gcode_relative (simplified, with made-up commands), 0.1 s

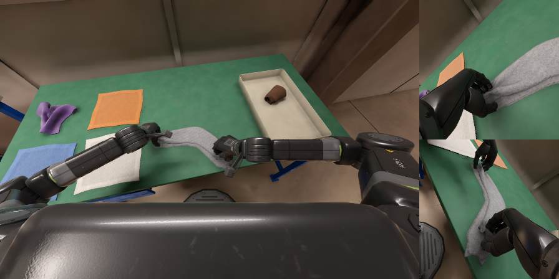R 295 -54 843, -1 1 -100, 70 71 0, 32, tips 15 24 124, 21 70 125, 4 70 125, -13 71 121, -28 73 109. L 376 238 840, 0 0 -100, -99 -16 0, 35, tips 15 -22 124, 21 -72 125, 4 -72 125, -13 -72 122, -28 -74 109. Base. Head 0 60. Camera 64 1 1407, 48 0 -88, 0 -100 0

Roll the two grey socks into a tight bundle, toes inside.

T1 G91 G1 X-0.4 Y-0.5 Z-0.2 A0.0 B0.0 C0.0 S40.5
T1 M100 (thumb) 0.0 -1.6 0.0
T1 M100 (index) 0.0 1.6 0.0
T1 M100 (middle) 0.0 1.7 0.0
T1 M100 (ring) 0.0 1.6 0.0
T1 M100 (little) 0.0 1.6 0.0
T2 G91 G1 X0.0 Y0.0 Z0.0 A0.0 B0.0 C0.0 S43.9
T2 M100 (thumb) 0.0 1.6 0.0
T2 M100 (index) 0.0 -1.6 0.0
T2 M100 (middle) 0.0 -1.1 0.0
T2 M100 (ring) 0.0 -1.6 0.0
T2 M100 (little) 0.0 -1.6 0.0
